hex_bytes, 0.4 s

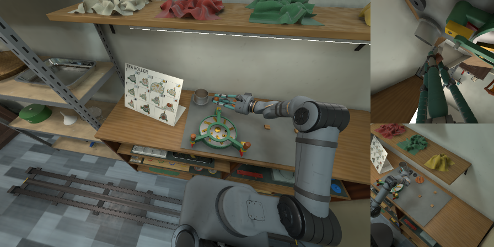R 197 531 577, -72 32 61, 10 92 -37, 29. Base. Camera 675, 0 81 59, 100 0 0

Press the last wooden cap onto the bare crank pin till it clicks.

7D38646DEA3960A631DB8800800800
